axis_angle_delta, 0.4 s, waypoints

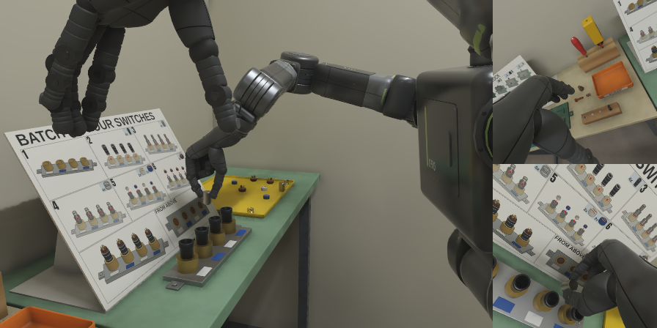R 508 -71 115, 0 0 -100, 98 -22 0, 5, tips 15 33 124, 16 60 125, 7 45 63, -10 42 56, -22 42 51. L 439 371 311, 0 0 -100, -100 0 0, 96, tips 15 12 123, 21 -106 124, 4 -106 125, -13 -107 122, -28 -104 102. Base. Camera 324 672 343, 13 -97 -22, -99 -13 -2

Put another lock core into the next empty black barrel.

right position: -0.2 6.3 -1.4; rotation: 0.96 -0.29 0.05 0.2; gripper: 0.0; thumb: 0.1 1.3 -0.4; index: 0.2 -1.2 -0.4; middle: 0.0 0.0 0.0; ring: 0.0 0.0 0.0; little: 0.1 -0.1 0.1
left position: 0.0 0.0 0.0
base: 0.0 0.0 0.0
